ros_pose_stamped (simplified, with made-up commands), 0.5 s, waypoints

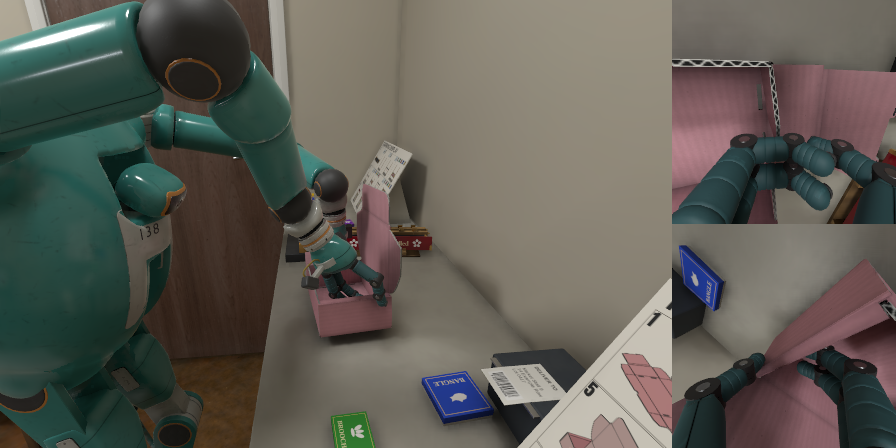R 531 -92 75, 56 -4 -83, -63 62 -46, 34, tips 0 -29 146, 12 23 146, -12 22 146. L 488 117 26, 3 18 -98, -5 98 17, 0, tips 0 31 129, 12 23 94, -12 23 90. Base. Camera 430 -646 425, 8 94 -33, 100 -9 -2
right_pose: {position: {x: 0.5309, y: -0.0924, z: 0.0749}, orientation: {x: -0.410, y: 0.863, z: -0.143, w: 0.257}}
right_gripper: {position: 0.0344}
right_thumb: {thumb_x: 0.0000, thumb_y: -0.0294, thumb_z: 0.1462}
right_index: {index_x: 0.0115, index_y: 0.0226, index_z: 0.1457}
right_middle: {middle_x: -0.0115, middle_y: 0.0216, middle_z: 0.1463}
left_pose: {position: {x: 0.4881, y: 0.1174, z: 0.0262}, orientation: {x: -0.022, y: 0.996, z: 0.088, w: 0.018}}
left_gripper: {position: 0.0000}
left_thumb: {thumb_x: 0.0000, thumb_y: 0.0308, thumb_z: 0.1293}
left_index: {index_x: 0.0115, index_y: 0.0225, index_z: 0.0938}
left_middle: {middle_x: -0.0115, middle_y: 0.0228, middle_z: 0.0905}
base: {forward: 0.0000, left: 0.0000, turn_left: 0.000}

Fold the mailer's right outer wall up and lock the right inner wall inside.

right_pose: {position: {x: 0.5317, y: -0.1038, z: 0.0541}, orientation: {x: -0.464, y: 0.827, z: -0.160, w: 0.275}}
right_gripper: {position: 0.0300}
right_thumb: {thumb_x: 0.0000, thumb_y: -0.0241, thumb_z: 0.1455}
right_index: {index_x: 0.0115, index_y: 0.0226, index_z: 0.1467}
right_middle: {middle_x: -0.0115, middle_y: 0.0210, middle_z: 0.1466}
left_pose: {position: {x: 0.4863, y: 0.1184, z: 0.0166}, orientation: {x: -0.019, y: 0.995, z: 0.093, w: 0.013}}
left_thumb: {thumb_x: 0.0000, thumb_y: 0.0308, thumb_z: 0.1297}
left_index: {index_x: 0.0115, index_y: 0.0213, index_z: 0.0968}
left_middle: {middle_x: -0.0115, middle_y: 0.0212, middle_z: 0.0939}
base: {forward: 0.0001, left: -0.0001, turn_left: 0.000}
